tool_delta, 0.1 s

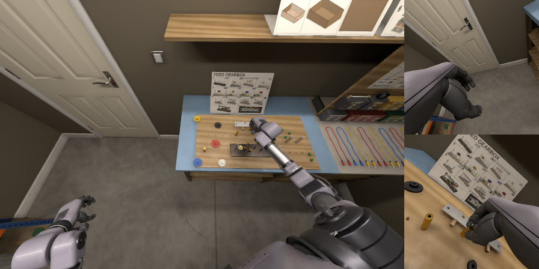R 335 780 467, -1 99 11, -4 -11 99, 7, tips 15 38 124, 22 60 125, 5 59 126, -11 53 122, -30 54 109. L -477 665 -10, 0 100 0, 49 0 -87, 44, tips 15 -18 124, 23 -76 126, 5 -76 125, -13 -76 122, -34 -77 109. Base. Head -29 62. Camera 871, 0 88 47, 100 0 0

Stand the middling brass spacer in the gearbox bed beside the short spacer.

R518509473497502487493t501511496i499493498m500494497r500500500l500500500 L500500500500500500501t500501500i500500500m500500500r500500500l500500500 B500500500 E500499
